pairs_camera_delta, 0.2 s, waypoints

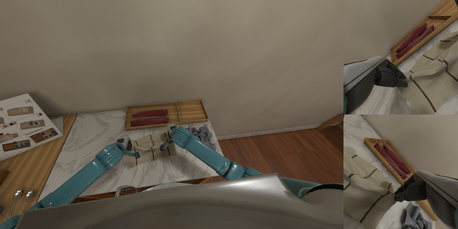R -2 132 667, 0 61 79, -27 -76 59, 0, tips 15 43 125, 22 52 126, 2 48 125. L -232 184 628, 0 61 80, 25 77 -59, 0, tips 16 -41 126, 22 -54 126, 6 -54 127. Base. Camera 1543, 0 -61 -79

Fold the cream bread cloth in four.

R: position x=+0 y=+0 z=+0 thumb thumb_x=+4 thumb_y=+39 thumb_z=-20 index index_x=-4 index_y=-28 index_z=-14 middle middle_x=+3 middle_y=-11 middle_z=-7 | L: position x=+0 y=+0 z=+0 thumb thumb_x=+5 thumb_y=-42 thumb_z=-21 index index_x=-3 index_y=+25 index_z=-13 middle middle_x=-1 middle_y=+16 middle_z=-9
